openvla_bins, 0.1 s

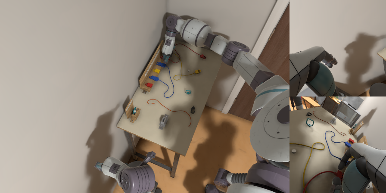R 159 -254 1656, 3 50 86, -45 78 -44, 14, tips 28 36 133, 26 84 135, 9 55 79. L -104 309 983, 5 50 87, 90 36 -26, 119, tips 21 14 152, 30 -130 154, 6 -130 154. Base. Camera 2130, -5 -50 -87

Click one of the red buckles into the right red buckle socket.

131 130 128 129 129 129 23 126 131 128 128 126 128 128 128 134 128 128 128 128 128 128 255 128 128 128 128 128 128 128 128 128 128 128 128
